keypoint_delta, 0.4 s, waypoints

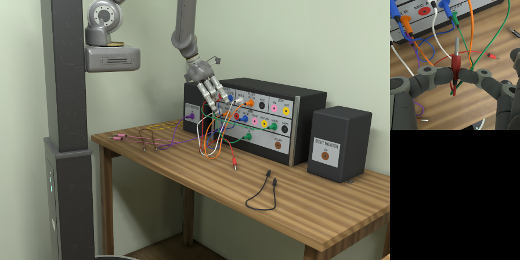R 86 357 1765, 45 89 9, 26 -4 -96, 7, tips 0 -15 158, 30 94 177, 0 15 161, -30 94 177. Camera 599, 1 27 96, 100 -3 0

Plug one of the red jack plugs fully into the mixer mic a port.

R527548501497486545506488564t500520486i500500499m500468477r500500500
